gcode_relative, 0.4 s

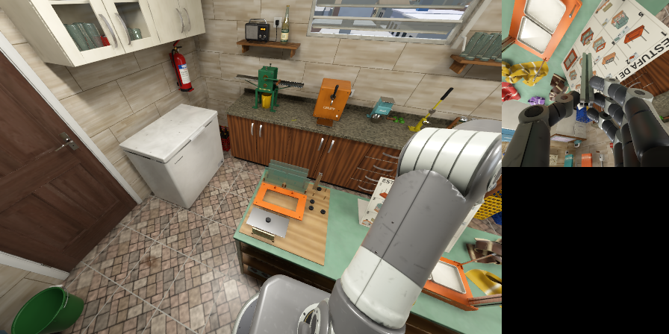R 641 -424 396, 25 -36 -90, 85 53 2, 18, tips 0 -20 176, 30 15 178, 0 22 179, -30 14 178. Base. Camera 16 184 934, 66 24 -72, 34 -94 0

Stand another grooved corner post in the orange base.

G91 G1 X-40.2 Y-88.0 Z-3.1 A0.1 B-0.1 C-13.3 S2.8
